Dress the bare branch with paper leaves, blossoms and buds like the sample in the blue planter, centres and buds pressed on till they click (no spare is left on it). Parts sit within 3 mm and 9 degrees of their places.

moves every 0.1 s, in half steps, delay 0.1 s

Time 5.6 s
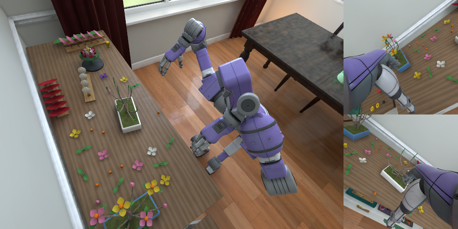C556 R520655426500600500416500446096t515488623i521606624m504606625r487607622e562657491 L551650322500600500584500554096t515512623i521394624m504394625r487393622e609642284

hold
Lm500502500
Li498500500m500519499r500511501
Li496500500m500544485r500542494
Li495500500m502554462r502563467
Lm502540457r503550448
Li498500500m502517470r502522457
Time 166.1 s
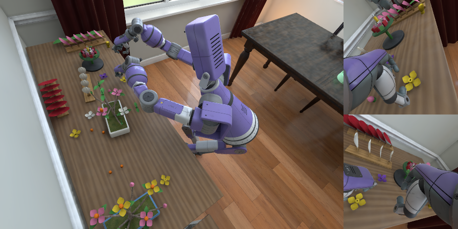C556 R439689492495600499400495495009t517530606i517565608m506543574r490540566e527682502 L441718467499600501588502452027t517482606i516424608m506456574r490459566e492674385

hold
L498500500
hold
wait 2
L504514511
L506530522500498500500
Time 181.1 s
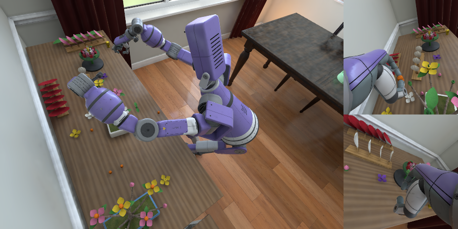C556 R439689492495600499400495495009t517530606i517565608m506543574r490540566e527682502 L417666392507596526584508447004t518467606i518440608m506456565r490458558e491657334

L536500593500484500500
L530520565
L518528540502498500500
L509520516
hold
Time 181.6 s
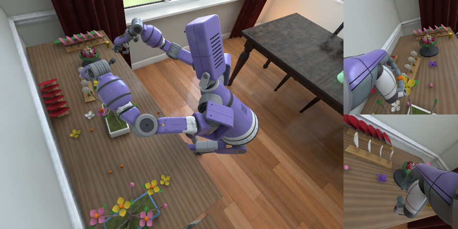C556 R439689492495600499400495495009t517530606i517565608m506543574r490540566e527682502 L424669410504596527589508455004t518466606i518440608m506456565r490458558e491656338

L500500500
hold
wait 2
L500504500
L498510500
L498512500
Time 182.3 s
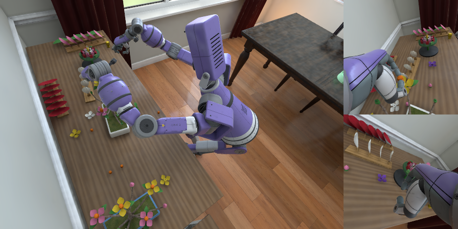C556 R439689492495600499400495495009t517530606i517565608m506543574r490540566e527682502 L424669411504596527589509455004t518466606i518440608m506456565r490458558e490657338

L500512500
L500510500
L500506500
L500504500
hold
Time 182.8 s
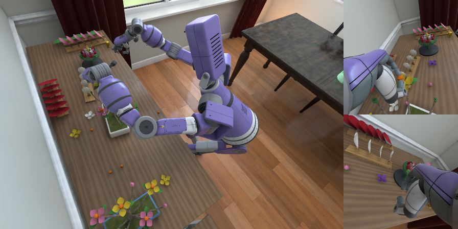C556 R439689492495600499400495495009t517530606i517565608m506543574r490540566e527682502 L424672411504596527589509455004t518466606i518440608m506456565r490458558e490658337

hold
hold
Lt500498499i500502499
Lt500500499i500501500
Lt500501500i500499500
Lt500502501i500498500
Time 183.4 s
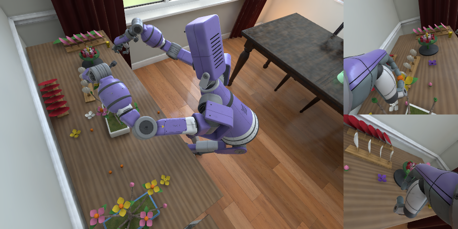C556 R439689492495600499400495495009t517530606i517565608m506543574r490540566e527682502 L424672411504596527589509455005t517467606i518440608m506456565r490458558e490659337

Lt500503500i500497499
Li500498500
Li500498500m500500502r500501502
Lm500501505r500501505
L500490500m500500506r500501505
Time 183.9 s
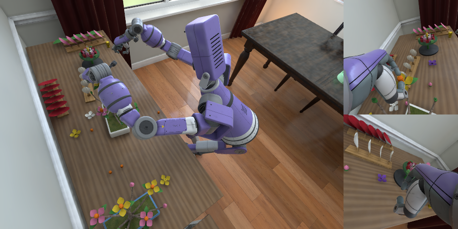C556 R439689492495600499400495495009t517530606i517565608m506543574r490540566e527682502 L424672411504596527589509455009t517470606i518436608m506456567r490459559e490659337

L500476500m500500506r500501505
L504472499492500500500
L511484494477500503500
L516496493466500505500m500500501r500500501
L516498491464500507500
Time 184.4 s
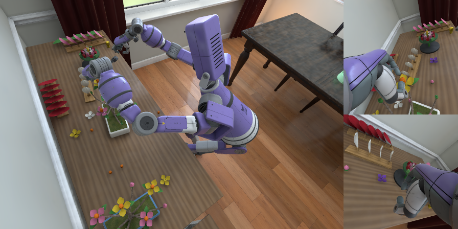C556 R439689492495600499400495495009t517530606i517565608m506543574r490540566e527682502 L425668409503599516589505454009t518470606i518436608m506456573r490460565e490654339

L513500495473500505500
L507504497485500501500
L500506498
L498508500
L498512500
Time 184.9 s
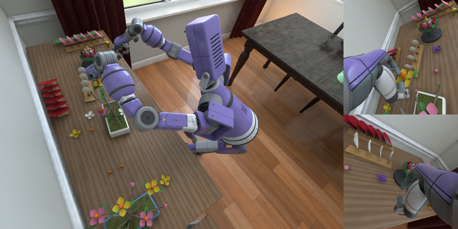C556 R439689492495600499400495495009t517530606i517565608m506543574r490540566e527682502 L427668408500600500589500454009t518470606i518436608m506456574r490460566e491650343

L498514500e501500494
L498520500500500500500
L496524499i499499502
L496526497
hold
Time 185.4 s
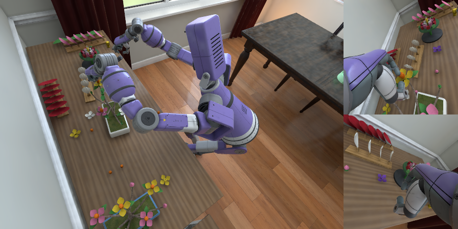C556 R439689492495600499400495495009t517530606i517565608m506543574r490540566e527682502 L426670408499600501589501454008t518470606i518438604m506456574r490460566e491651341

Li499497505
L498522498i498496506
hold
L498510498i498495507
L498490498i498495507
L496470491498504500500i498494506
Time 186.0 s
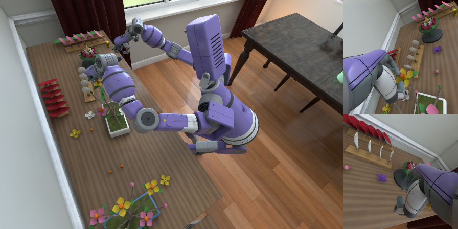C556 R439689492495600499400495495009t517530606i517565608m506543574r490540566e527682502 L426670408499600501589501454008t518470606i518438606m506456574r490460566e491651342

L491454482501510504500
L489450463505516507500i500501498
L481464441507524507500i501503496
L473488423507530507500i501503496
L469512414505532507500
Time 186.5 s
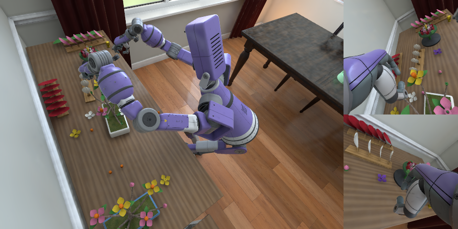C556 R439689493495600499400495495009t517530606i517565608m506543574r490540566e527682502 L424660400495600503582506443010t517470606i517434610m506456574r490460566e492649339

L467532410505534507500e507530456
L470552416505532505500e506534462
L470568427505530505500
L472580435505526505500
L475590444505522503500
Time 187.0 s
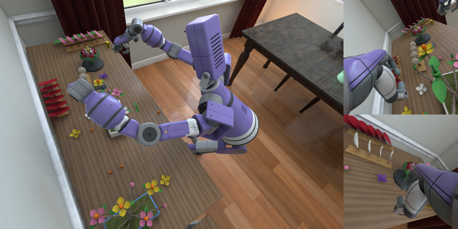C556 R439689492495600499400495495009t517530606i517565608m506543574r490540566e527682502 L415670378492599510561513422010t517470606i518435608m506456574r490460566e493657329

L479596455505518503500
L482602466505512503500
L487604475504506503500
L489604482504502503500e507550485
L492600490504498503500e514550482
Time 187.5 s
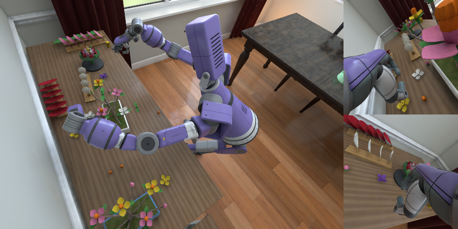C556 R439689492495600499400495495009t517530606i517565608m506543574r490540566e527682502 L410696367491598517549519415010t517470606i518435608m506456574r490460566e493672326

L497588493504494503500e510546482
L498570498502492502500
L500542500502494500500
L500518500
hold
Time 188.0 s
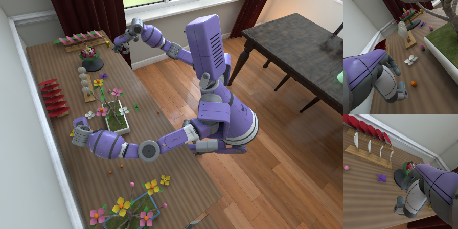C556 R439689492495600499400495495009t517530606i517565608m506543574r490540566e527682502 L409717365488597519553522418010t517470606i518435608m506456574r490460566e496682322

hold
hold
L508516510
L513530517
L511536515
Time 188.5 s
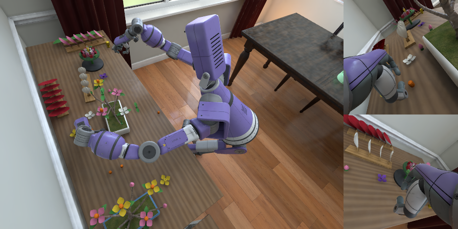C556 R439689492495600499400495495009t517530606i517565608m506543574r490540566e527682502 L410720366488597519553522418010t517470606i518435608m506456574r490460566e497683321

L505534507
L502528502
L500522500
L500512500
L500504500
